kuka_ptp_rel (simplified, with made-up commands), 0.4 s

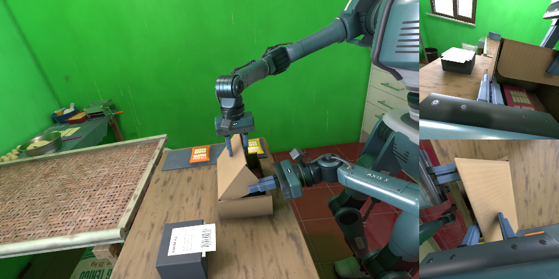R joints 72 7 -77 65 70 -91 -32, 531 -5 163, 0 1 -100, 100 -3 0, 38. L joints 16 27 -60 100 -54 -56 88, 507 104 107, 98 -3 -18, -3 -100 -2, 2. Torso joints 463. Base. Camera 543 585 531, 10 -88 -46, -98 -2 -18

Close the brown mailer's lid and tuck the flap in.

R: PTP_REL {A1 0.00, A2 -0.07, A3 0.00, A4 -0.20, A5 0.01, A6 0.03, A7 -0.11}
R: GRIP(37.0)
L: PTP_REL {A1 0.01, A2 0.03, A3 0.03, A4 0.05, A5 0.19, A6 0.05, A7 -0.02}
L: GRIP(16.3)
